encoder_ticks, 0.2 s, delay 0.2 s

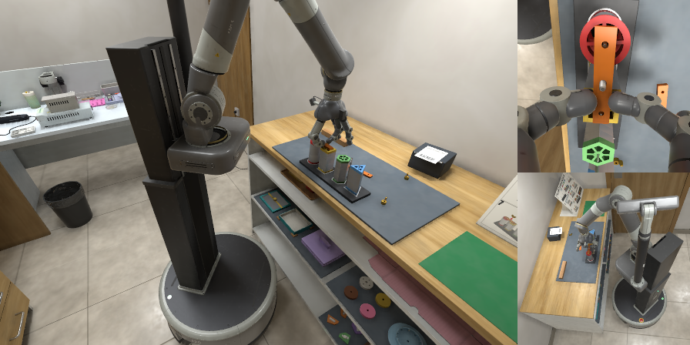R joints -13 16 14 124 -18 47 -24, 444 186 129, 0 0 -100, 73 68 0, 10, tips 0 -19 158, 30 95 176, 0 15 160, -30 96 176. Torso joints 775. Base. Camera 406 -703 605, -20 79 -58, 97 23 -2
1899,2235,2208,3459,1839,2583,1779,10,0,-19,158,30,95,176,0,15,160,-30,96,176,775,0,0,2048

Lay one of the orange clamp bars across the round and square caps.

1899,2234,2208,3459,1839,2582,1778,15,0,-22,159,30,95,176,0,17,161,-30,95,176,775,0,0,2048
